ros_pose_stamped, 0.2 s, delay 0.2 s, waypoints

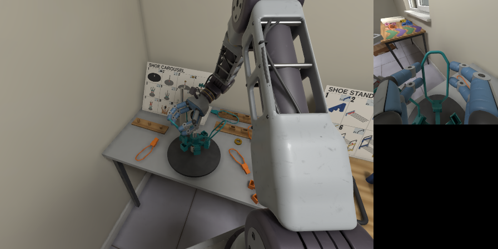R 728 38 221, -30 85 -42, 95 33 -1, 54, tips 18 -35 146, 18 35 146, -18 35 147, -18 -35 147. Base. Head -19 44. Camera 252 163 698, 68 -23 -69, -32 -95 0
pose: {position: {x: 0.7279, y: 0.0384, z: 0.2213}, orientation: {x: -0.493, y: -0.685, z: -0.307, w: 0.440}}
gripper: {position: 0.0542}
thumb: {thumb_x: 0.0182, thumb_y: -0.0352, thumb_z: 0.1462}
index: {index_x: 0.0184, index_y: 0.0350, index_z: 0.1462}
middle: {middle_x: -0.0184, middle_y: 0.0353, middle_z: 0.1465}
ring: {ring_x: -0.0184, ring_y: -0.0349, ring_z: 0.1466}
base: {forward: 0.0000, left: 0.0000, turn_left: 0.000}
head: {pan: -0.330, tilt: 0.768}

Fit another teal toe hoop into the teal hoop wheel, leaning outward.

pose: {position: {x: 0.7269, y: 0.0394, z: 0.2053}, orientation: {x: -0.495, y: -0.684, z: -0.311, w: 0.436}}
gripper: {position: 0.0396}
thumb: {thumb_x: 0.0182, thumb_y: -0.0316, thumb_z: 0.1456}
index: {index_x: 0.0184, index_y: 0.0304, index_z: 0.1454}
middle: {middle_x: -0.0184, middle_y: 0.0300, middle_z: 0.1458}
ring: {ring_x: -0.0184, ring_y: -0.0302, ring_z: 0.1459}
base: {forward: -0.0001, left: -0.0001, turn_left: 0.000}
head: {pan: -0.337, tilt: 0.768}
